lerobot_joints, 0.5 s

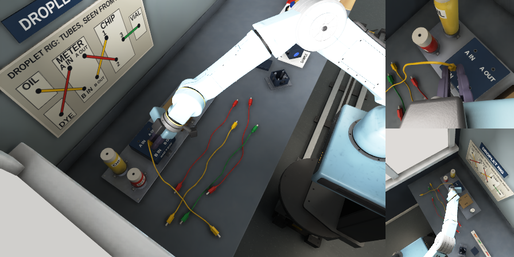R joints -15 53 30 79 0 15 -42, 652 435 937, 35 62 -71, 87 -50 0, 12. Torso joints 495. Camera 351 620 1545, 32 -41 -85, -84 -54 -6
{"j1.pos": -14.8, "j2.pos": 52.7, "j3.pos": 29.5, "j4.pos": 78.5, "j5.pos": -0.3, "j6.pos": 15.3, "j7.pos": -41.5, "grip.pos": 17, "t1.pos": 494.5}

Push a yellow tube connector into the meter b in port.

{"j1.pos": -14.8, "j2.pos": 52.7, "j3.pos": 29.5, "j4.pos": 78.5, "j5.pos": -0.3, "j6.pos": 15.4, "j7.pos": -41.5, "grip.pos": 0, "t1.pos": 494.5}
